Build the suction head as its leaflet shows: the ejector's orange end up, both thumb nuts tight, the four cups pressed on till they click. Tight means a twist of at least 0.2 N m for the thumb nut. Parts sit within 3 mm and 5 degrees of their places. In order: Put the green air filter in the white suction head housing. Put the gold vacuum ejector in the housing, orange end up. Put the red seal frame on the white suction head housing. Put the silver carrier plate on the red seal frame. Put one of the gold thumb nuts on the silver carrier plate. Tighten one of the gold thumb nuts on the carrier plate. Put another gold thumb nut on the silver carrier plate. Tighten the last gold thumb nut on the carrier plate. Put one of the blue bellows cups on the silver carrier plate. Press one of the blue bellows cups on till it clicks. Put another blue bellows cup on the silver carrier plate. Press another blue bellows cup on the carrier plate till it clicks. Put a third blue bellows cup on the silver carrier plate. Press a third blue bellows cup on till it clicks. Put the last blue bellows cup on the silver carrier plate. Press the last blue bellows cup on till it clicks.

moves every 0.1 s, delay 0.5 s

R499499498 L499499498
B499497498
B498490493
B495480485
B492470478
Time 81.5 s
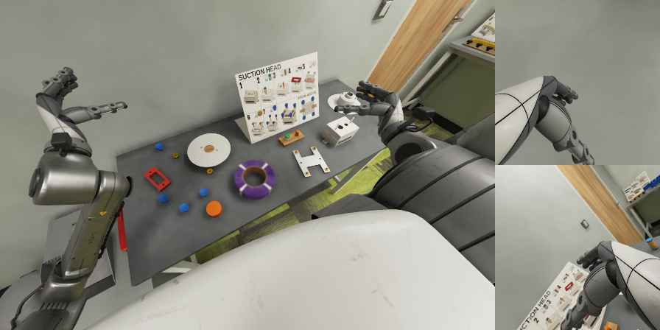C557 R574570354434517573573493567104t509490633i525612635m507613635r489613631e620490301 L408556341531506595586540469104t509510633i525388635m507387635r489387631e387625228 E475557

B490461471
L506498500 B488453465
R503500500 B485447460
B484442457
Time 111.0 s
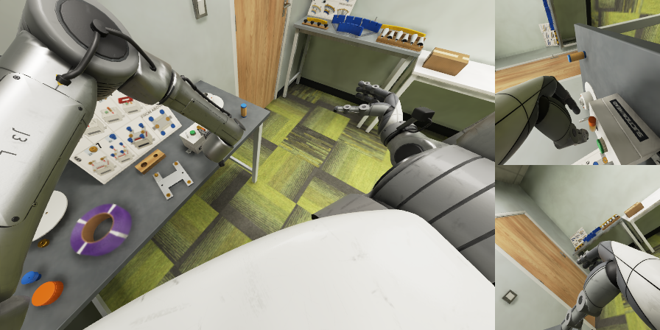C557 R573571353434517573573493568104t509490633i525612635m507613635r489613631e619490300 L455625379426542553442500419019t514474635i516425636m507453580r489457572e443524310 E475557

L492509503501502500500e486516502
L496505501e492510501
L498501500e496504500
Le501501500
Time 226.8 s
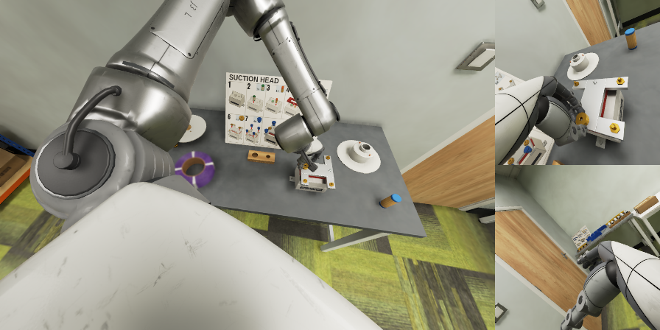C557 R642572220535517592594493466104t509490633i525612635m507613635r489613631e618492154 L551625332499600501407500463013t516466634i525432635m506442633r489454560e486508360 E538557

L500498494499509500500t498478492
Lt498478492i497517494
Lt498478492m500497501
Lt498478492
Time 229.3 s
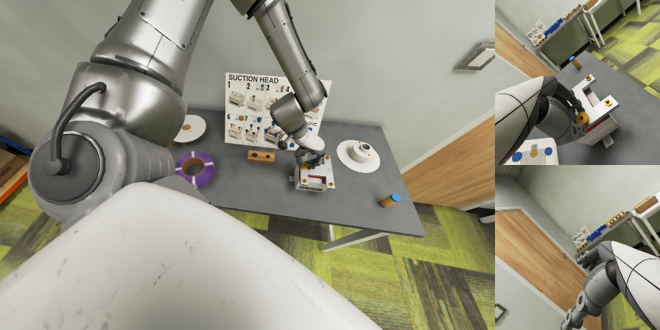C557 R642572220535517592594493466104t509490633i525612635m507613635r489613631e617492154 L551625332501600500402501521014t516466634i526431636m506441633r489454560e485502358 E538557

Lt499509500i500493499m501480501r500503507
Lt499507500i500498499m500488500r500503507
Lt500501501i500502500m500499501r500501506
L498499501500499500500t500497501m500504501r500500504
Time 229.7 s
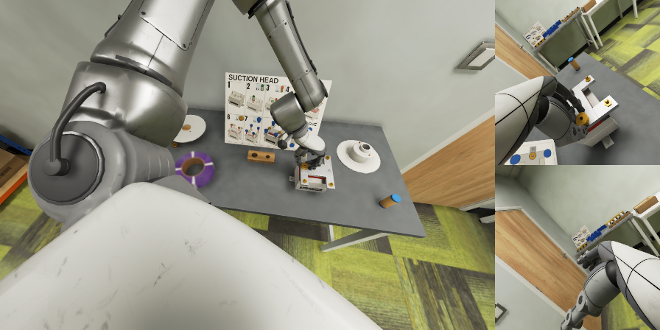C557 R642572220535517592594493466104t509490633i525612635m507613635r489613631e617492154 L551625332501600500403501523017t516468633i526429636m506441633r489454560e485502357 E538557

L498499501500498500500
Lr500500502
L499499499500494500500r500500501
L499499499501480500500
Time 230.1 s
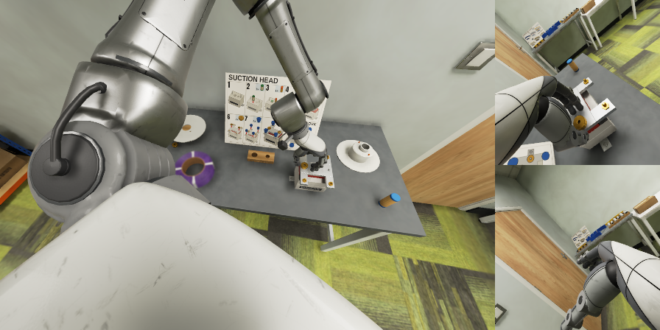C557 R642572220535517592594493466104t509490633i525612635m507613635r489613631e617492155 L551625331500600499403501523039t514477634i526423635m507421634r489457567e485502358 E538557

L499500499501468500500
L497499500500460500500e483536517
L497499500500456500500
L499499499501455500500e518528504
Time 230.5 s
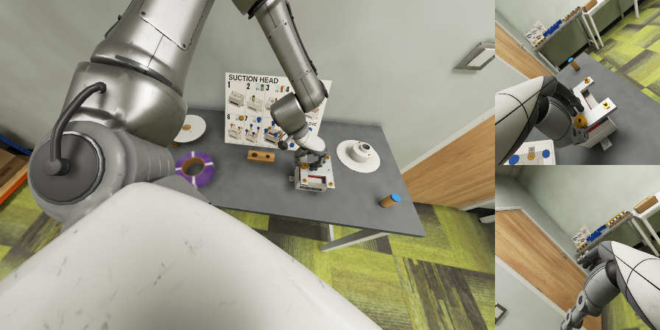C557 R642572220535517592594493466104t509490633i525612635m507613635r489613631e617492154 L551624331500600499402500519032t515473635i526425636m507425635r489457571e484502358 E538557

L500499499501455500500
L500499499501456500500
L499499499501461500500
L498499499501477500500
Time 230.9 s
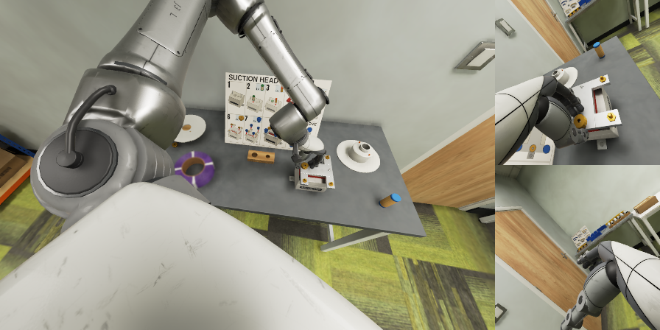C557 R642572220535517592594493466104t509490633i525612635m507613635r489613631e617492154 L551624331500600499407499464032t515473635i526425636m507425635r489457571e478515364 E538557

hold
hold
hold
hold
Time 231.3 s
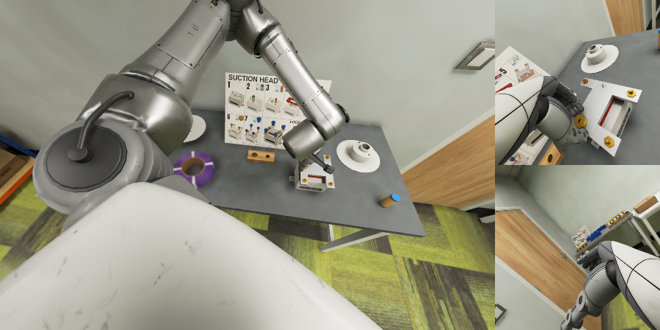C557 R642572220535517592594494466104t509490633i525612635m507613635r489613631e617492155 L551624331500600499441499419032t515473635i526425636m507425635r489457571e486523364 E538557

hold
L500500500
L500500500
hold
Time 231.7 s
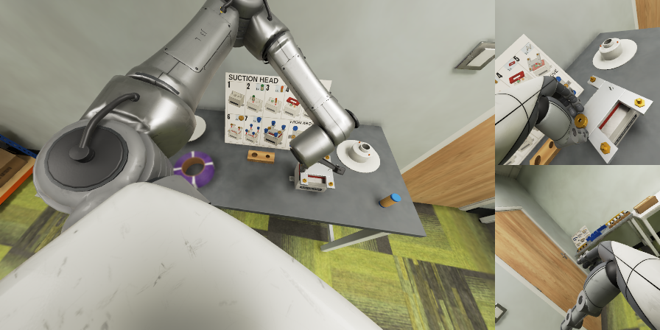C557 R642572220535517592594493466104t509490633i525612635m507613635r489613631e617492154 L551624331500600500452500412032t515473635i526425636m507425635r489457571e491525363 E538557

hold
L499499499500501500500t501497500i500504500m500503500
Lt501494500i500507500m500505500
L499499500500502500500m500505500
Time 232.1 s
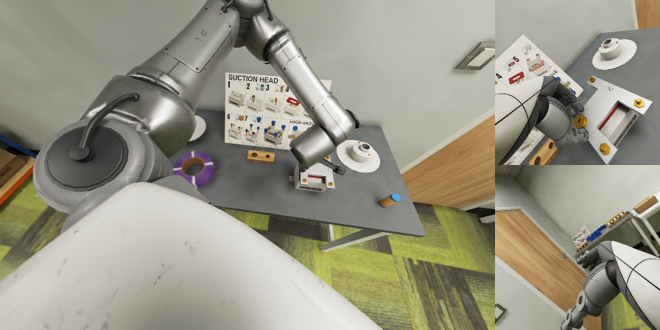C557 R642572220535517592594493466104t509490633i525612635m507613635r489613631e617492154 L551624331500600500452500412032t515473635i526425636m507425635r489457571e492525363 E538557

Lt501495500i500507500m500505500
L498499500500501500500t500499500i500507500m500505500
L498499500500504500500i500507500m500505500
L498500500500516500500i499507499m500500499
L498500499500529500500t501489497i499505498m499504498r500500499e478487505
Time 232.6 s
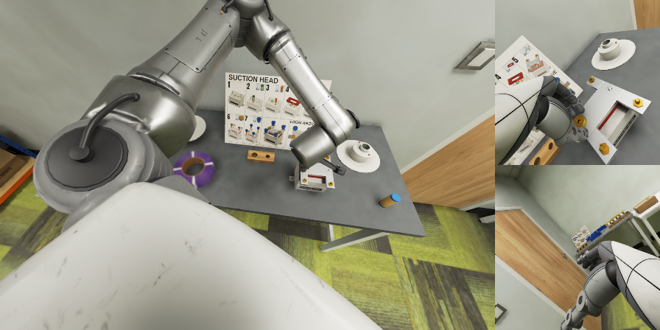C557 R642572220535517592594493466104t509490633i525612635m507613635r489613631e617492154 L552624331500600500451500413024t515469635i526430636m507429635r489457571e492525363 E538557

L498499499500540499500t502479493i498508496m499508496r500500497
L497499500500547499500t503472490i497512495m499512495e468478503
L497499501500550500500t503474491i498510496r500500497
L499499501499549500500t502475491r500500497e495465490
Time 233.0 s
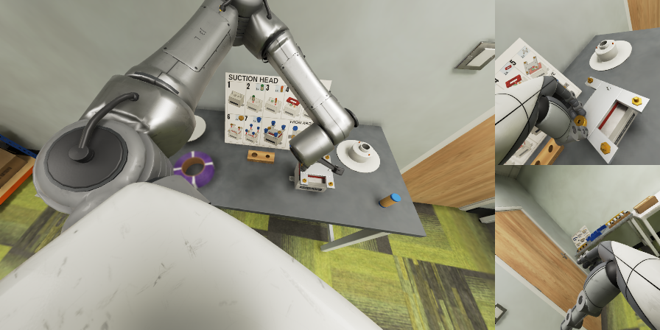C557 R642572220535517592594493466104t509490633i525612635m507613635r489613631e616492154 L551624331499600500441500419019t515469635i526437636m507432636r489457571e489524364 E538557

L500499500499541499500t502476492i497512496r500500497
L500498501499532499500t502476492r500500497
L499498503499523500500t502476492i498508497r500499497
L500498504500517500500t502476492i499506498m501513495r500499497
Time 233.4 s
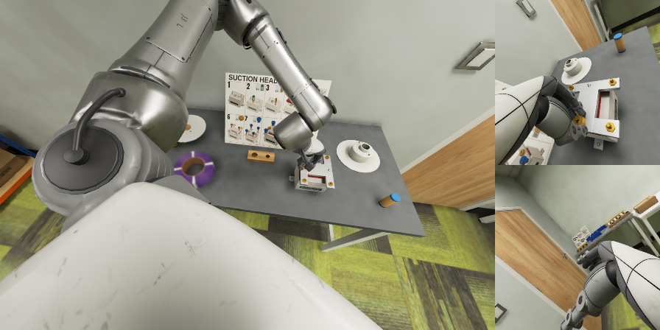C557 R642572221535517592594493466104t509490633i525612635m507613635r489613631e617492155 L552625331499600501407500462015t516466634i526437635m506433635r489457569e480518365 E538557

Lt501477491r500499497
Lt501477492i499504498m500514494r500499498
L501499506501501500500t501477492r500499498
Lt501478492r500499499
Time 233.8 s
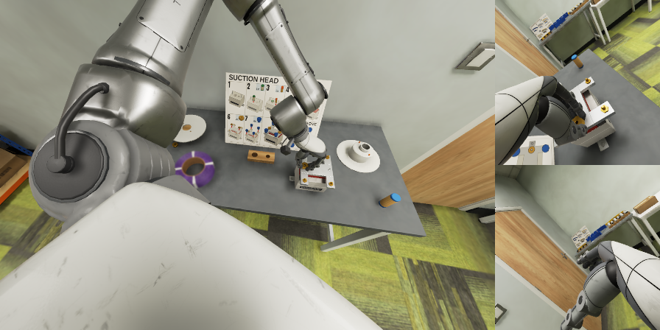C557 R642572221535517592594493466104t509490633i525612635m507613635r489613631e617492155 L551624330499600500402500520013t516465634i525441634m505432635r489457564e484503359 E538557

Lt500478492r500498499
L499500500500500500500t500478492
Lt500478492
Lt500478492i500503499m499515494
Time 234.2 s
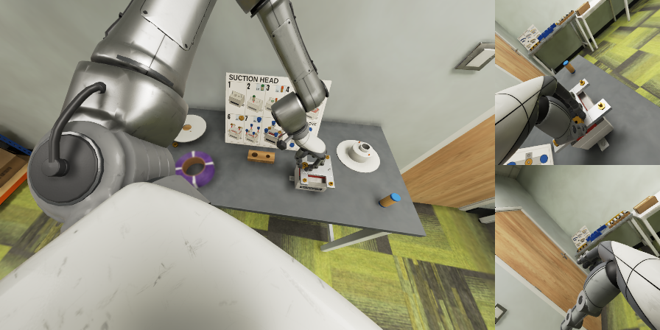C557 R642572221535517592594493466104t509490633i525612635m507613635r489613631e617492155 L551624330499600500404500528012t516464634i525442634m507432636r489455561e487501357 E538557

Lt500479492
L499499499500500500500t499479492m499515493
Lt499479492i500502500
Lt499480492
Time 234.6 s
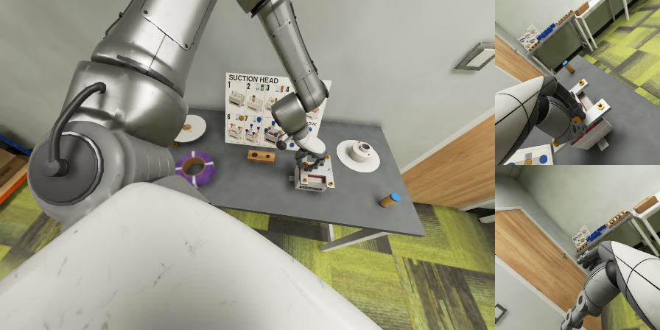C557 R642572221535517592594493466104t509490633i525612635m507613635r489613631e617492155 L551625329499600499404499528010t516464634i524443633m507432635r489453560e487501357 E538557

Lt499480492i500499500
L499499500t498480492
Lt498480493m499516493
Lt498482493i499505498m499515493
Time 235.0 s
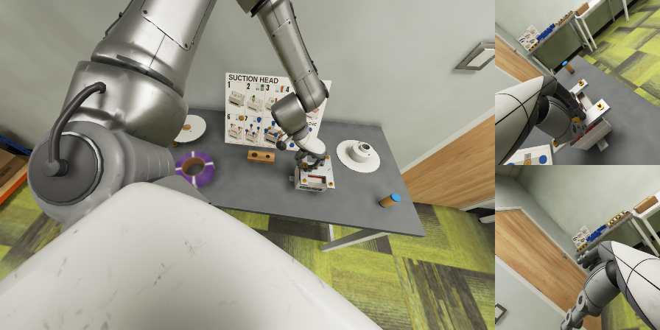C557 R642572220535517592594493466104t509490633i525612635m507613635r489613631e617492154 L550624329499600499404499528008t516463633i525444633m507432635r489453560e487501357 E538557

L499499500t498482493
Lt497481493
L500499502t498490497i499500500m500509497
L501499505501501499500t500499500i501497501m500501500
L502498507t500501500i501496501m500499500
L502499507501501500500i501496501
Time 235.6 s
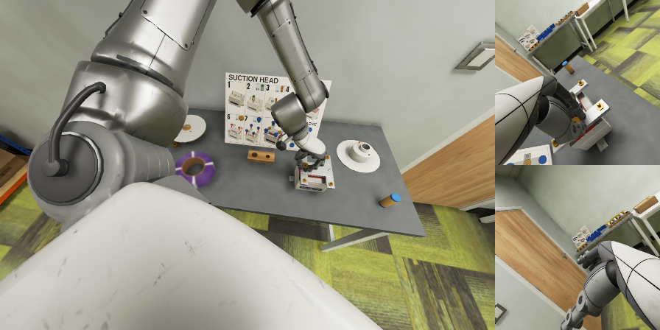C557 R642572220535517592594493466104t509490633i525612635m507613635r489613631e617492154 L550624329499600499404499528007t517462633i524447632m506432635r489453560e487501357 E538557

L502499506501501500500t500500499i500496501m500500499
Li500496501m500500499
L502499505501501499500t500503499i500492501m500496499
Lt499508500i501481503m500492500r500502505
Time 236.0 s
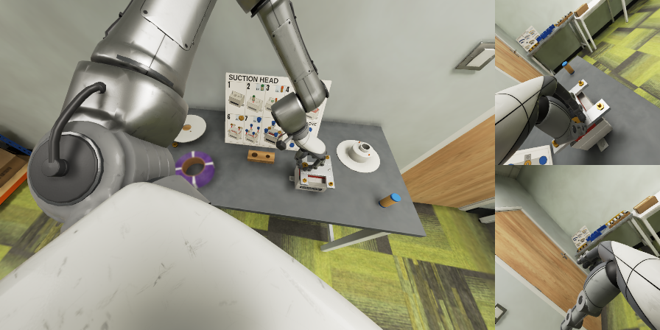C557 R642572221535517592594493466104t509490633i525612635m507613635r489613631e617492155 L551624330500600499404500529010t516465634i524446632m506430636r489453560e487501357 E538557

Lt498510500i501476503m500492500r500503507
Lt499508501i500479502m501496501r500503507
Lt499503501i500494501m501501500r500501506
Lt500499500i500502500
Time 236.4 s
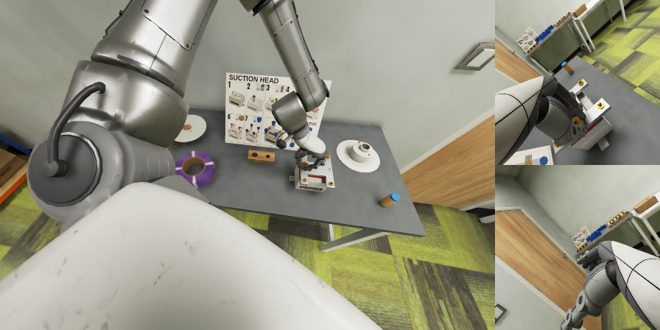C557 R642572221535517592594493466104t509490633i525612635m507613635r489613631e617492155 L551624330499600500405500531014t516466633i524444632m506429635r489453560e488500356 E538557

Lt500498500i500506500m500502500r500500503
Lt500498500
hold
L498500501
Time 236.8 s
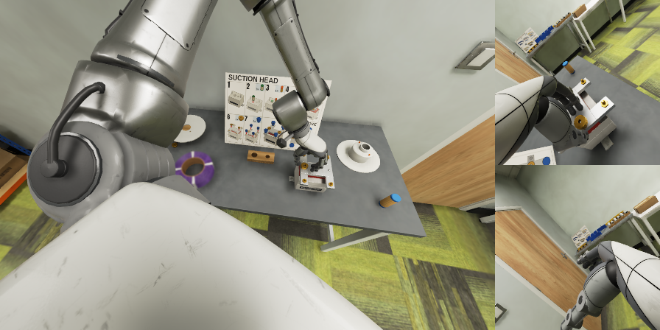C557 R642572220535517592594493466104t509490633i525612635m507613635r489613631e616492154 L551624331500600500405500531040t514477634i525419635m507422636r489456568e488500355 E538557

hold
hold
hold
L499499501500501500500t500498500i500503500m500504500
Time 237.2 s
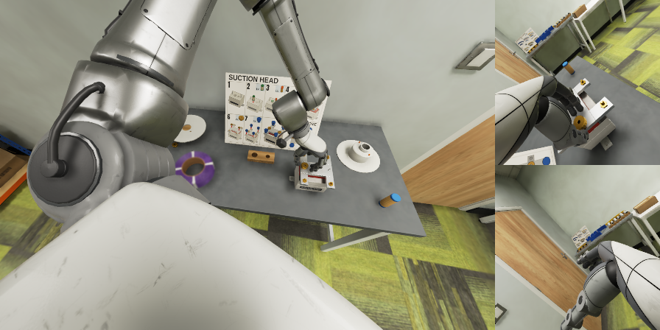C557 R642572220535517592594493466104t509490633i525612635m507613635r489613631e617492154 L551624331500600501405500531034t514474634i525424635m507424635r489456571e488500356 E538557

Lt501496500i500505500m500505500
L499500501m500505500
Lt501496500i500505500m500506500
L498499500500501500500t501496500i500505500m500505500
Li500505500m500506500
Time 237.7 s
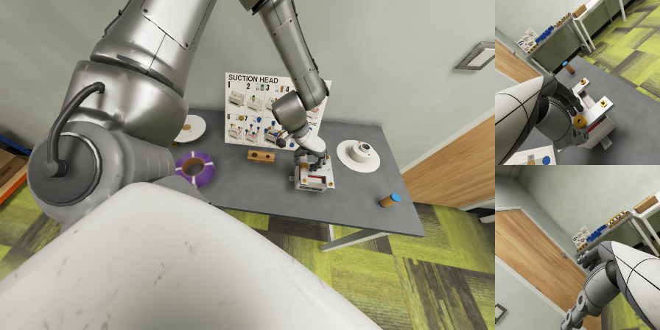C557 R642572220535517592594493466104t509490633i525612635m507613635r489613631e617492154 L551624331500600501405500531034t515474634i525424635m507424635r489456571e488500356 E538557

L498499500500501500500t501496500i500501500m500506500
Lt500495499i500504499m500503499
Lt502481494i499510496m499509495r500500498
L498500499500501500500t502475490i498514495m499512493r500500497
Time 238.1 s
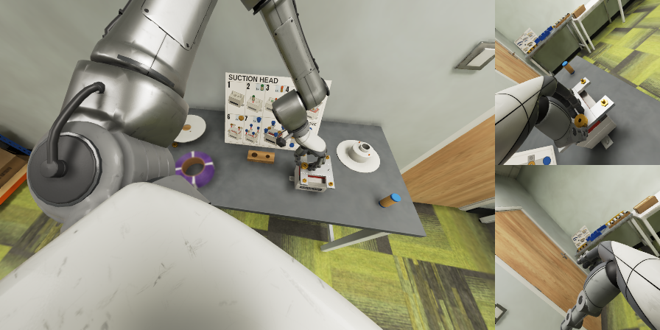C557 R642572220535517592594493466104t509490633i525612635m507613635r489613631e617492154 L551624331500600500405500532024t515470634i525430635m507430636r489456571e488499355 E538557

Lt502476491r500500497
Lt502475491i497514496m500512495r500500497
Lt502475491r500500497
Lt502474490i497515495r500500497
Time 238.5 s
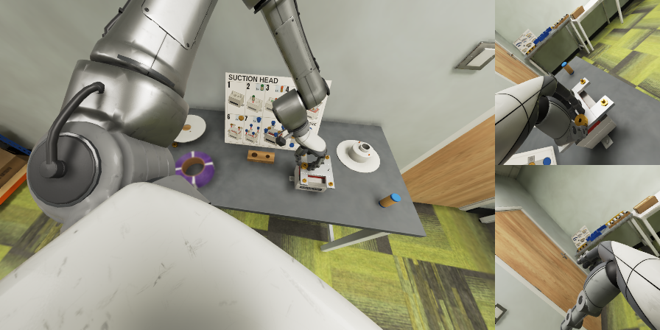C557 R642572220535517592594493466104t509490633i525612635m507613635r489613631e617492154 L551624332500600500406500533019t515468634i526432636m507434636r489456571e489499355 E538557

Lt502473490m499513494r500499497
Lt503470488i497517494m499515493r500499497
L498499500500501500500t503466486i497519493m499516492r500499497
L498499500500505500500t504466485r500499497
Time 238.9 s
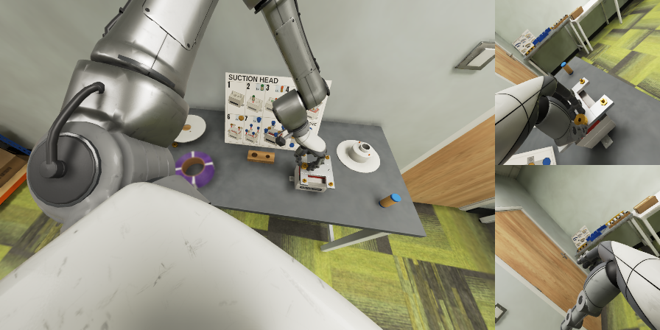C557 R642572220535517592594493466104t509490633i525612635m507613635r489613631e617492154 L551624331500600500406499534016t516466634i526433635m507435635r489456567e489499355 E538557

L499499500500509500500t503466485m500516492
L499499499500511500500t503466485r500499498
L499499499500512500500t503466485r500499499
L499499499500512500500t503467485
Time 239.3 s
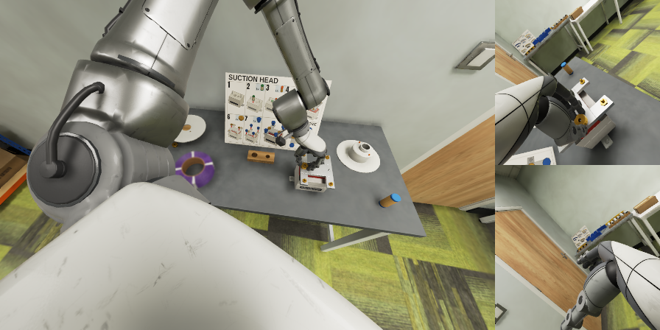C557 R642572220535517592594493466104t509490633i525612635m507613635r489613631e617492154 L551624331500600500406500534016t516466634i525433636m506435635r489455563e489499355 E538557

L498499499500512500500t503466485
L498499499500512500500t503466485i497519492
L498499498500512500500t503467485
L498499498500513500500t503466485
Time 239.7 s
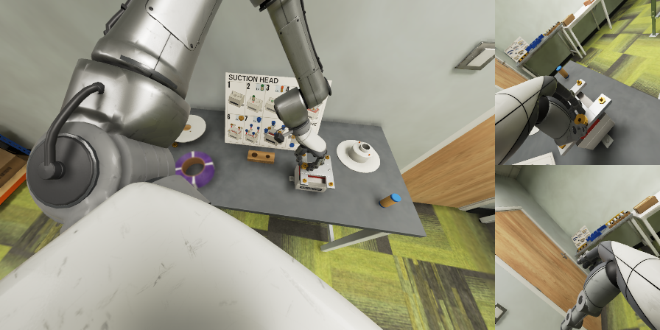C557 R642572220535517592594493466104t509490633i525612635m507613635r489613631e617492154 L551624331500600500412500547015t516466634i526434636m506435635r489454560e493497352 E538557

L498499498500513500500t503466485
L497499497500509500500t503466485i495520492m499514493
L496499496500506500500t503467485i495521492m499512494
L496499497500505500500t503467485m500511495
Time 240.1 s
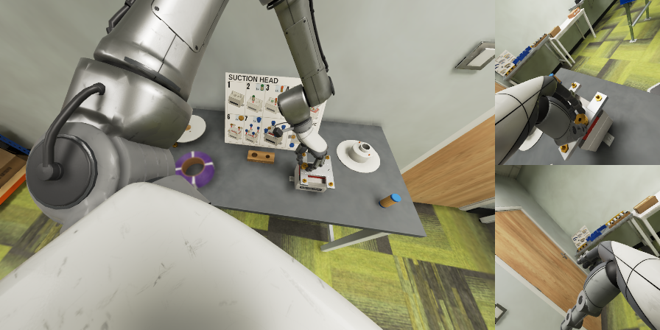C557 R642572220535517592594493466104t509490633i525612635m507613635r489613631e617492154 L551624332500600500420500561015t516466634i526433636m506436635r489454560e497497350 E538557

L497499497499504500500t503466485
L497499497499504501500t503467485
L496499496500505501500t502467485i496522491
L495499496500507500500t502467485
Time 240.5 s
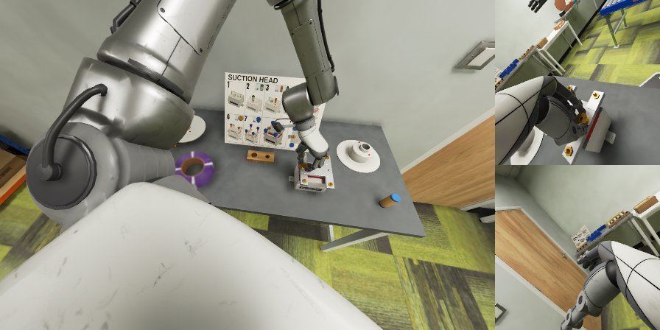C557 R642572220535517592594494466104t509490633i525612635m507613635r489613631e616492154 L551624332500600501430500572013t516465634i526433636m506439634r489454560e499497348 E538557

L495499496500510500500t502467485
L495499496500512500500t502467485m499510495
L495499496500512500500t502467485m499509495
L495499496499512500500t502468485e513503494
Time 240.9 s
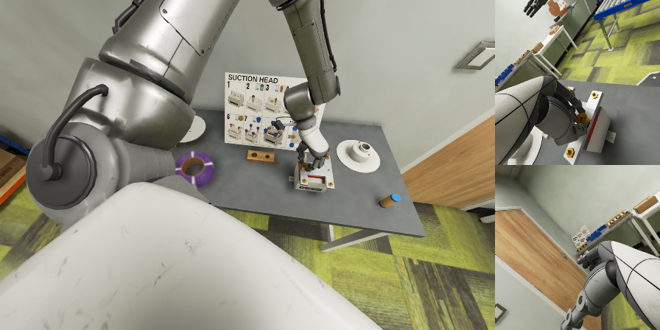C557 R642572220535517592594493466104t509490633i525612635m507613635r489613631e616492154 L551624332500600500434500575013t516465634i526432636m507439634r489454560e500497348 E538557

L495499497499511501500t502467486e516502491
L495499497500508501500t502468486i498524491e512501493
Lt501468486i498524490m501507496e505501497
L494499496500501500500t501468485
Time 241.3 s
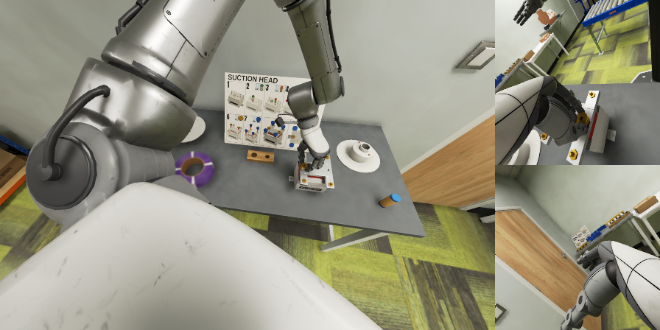C557 R641572220535517592594493466104t509490633i525612635m507613635r489613631e616492154 L551624332500600501447500585012t516465633i525432636m506440634r489454560e503497346 E538557

Lt501468486i495524490m501506497
L494498496499502500500t502466484i495525489m500507496
L494498496500506500500t502465483i495526489
L494499496500510501500t502465483
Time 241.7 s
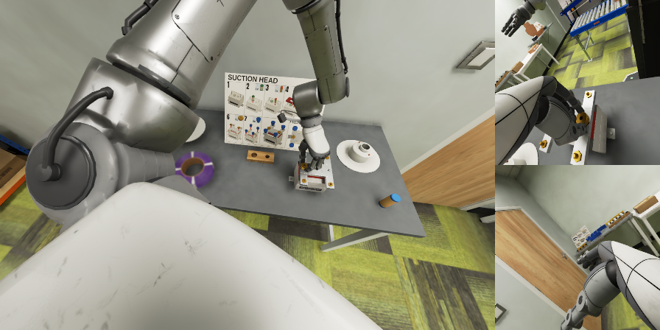C557 R641572220535517592594494466104t509490633i525612635m507613635r489613631e616492154 L551624332500600500457500590012t516464633i525431636m505441634r489454560e506498344 E538557

L494499496500512501500t502465483i495527489
L494498496499513500500t501465483
L494498496499513500500t501465483
L494498496500513501500t501465483i500528488
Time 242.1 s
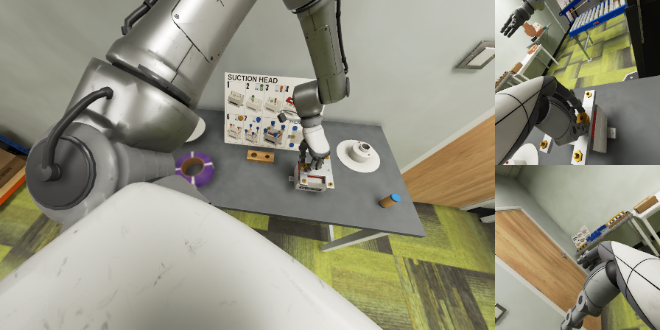C557 R641572220535517592594493466104t509490633i525612635m507613635r489613631e616492154 L551624332500600500458500591012t516464633i526431636m506441634r489454560e506498344 E538557

L494498496500513501500t501465483i501529488m501505497
L493498496500513500500t504465483i501524491m500510493
L491499497500512500500t504466483
L491499498500511501500t504465483m500505497
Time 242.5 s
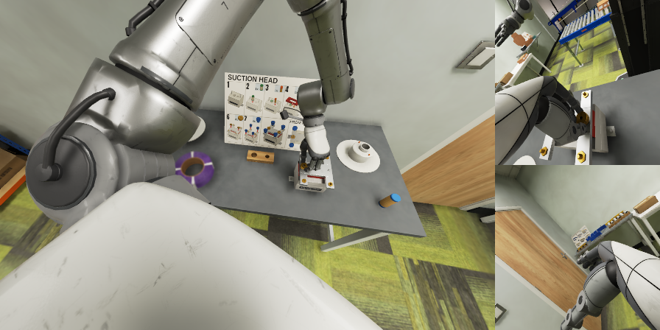C557 R641572220535517592594494466104t509490633i525612635m507613635r489613631e616492154 L551624332500600500471500596012t516464633i521430636m505442633r489454560e508499343 E538557

L493499498500507501500t504464483i496524491m501497503
Lt504465483m500499501
Lt504465483
Lt504466483
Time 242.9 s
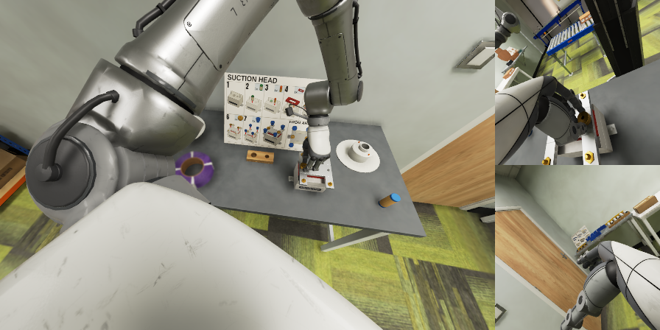C557 R641572220535517592594494466104t509490633i525612635m507613635r489613631e615492154 L551624332500600500489500599008t516463633i528431636m506447630r489454560e513499340 E538557

L497499499500500500500t504466483
Lt504466483
L497499499t504466483
Lt504467484
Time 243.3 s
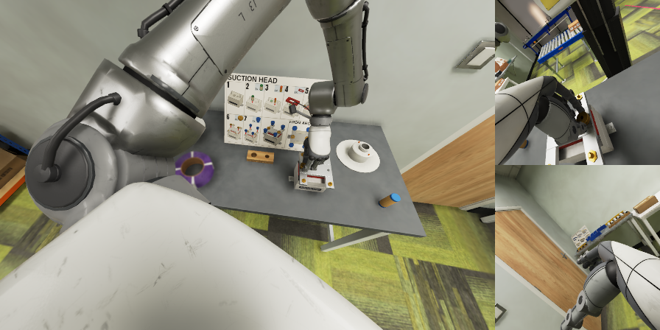C557 R641572220535517592594494466104t509490633i525612635m507613635r489613631e615492154 L551624332500600501500499600006t516463633i526430636m506452627r489454560e516500337 E538557

L499499500500500500500t504467484
Lt504467484
L498499499t504467484
Lt504467484i495526490
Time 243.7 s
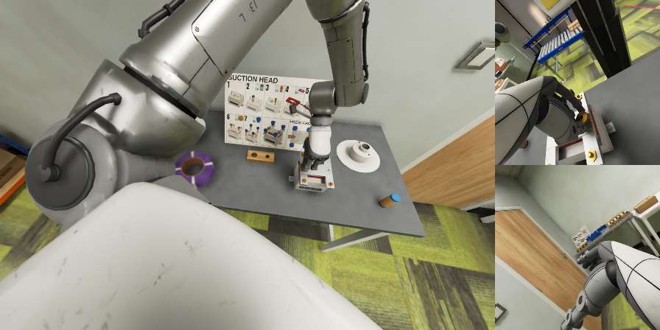C557 R641572220535517592594493466104t509490633i525612635m507613635r489613631e616492154 L552624332500600500500500600005t517462633i526430636m505452627r489454560e517500337 E538557

L499499500500500500500t504467484
Lt504467484i496526490
Lt504467484
Lt504468484
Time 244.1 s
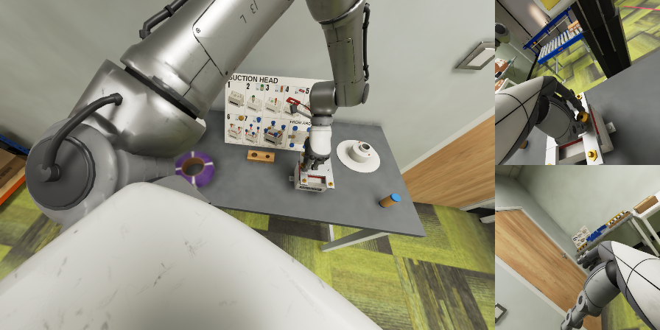C557 R641572220535517592594493466104t509490633i525612635m507613635r489613631e616492154 L552624332500600500501500600005t517462633i527429637m505451627r489454560e518501337 E538557

Lt504468485
L498499499t502481493i497515496
Lt500498500i499501500
Lt500501500i500499500
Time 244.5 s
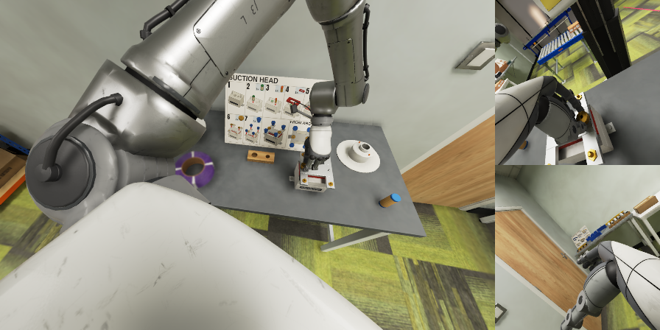C557 R642572220535517592594493466104t509490633i525612635m507613635r489613631e616492154 L553624332500600500501500600005t517461633i527429637m505451627r489454560e518501337 E538557

Lm500499500
Lt500500499i500499499m500498500
hold
Lt500503499i499495500m500494501
Lt499508500i499494499m500481505r500502505
Lt498511501m501472507r500503507
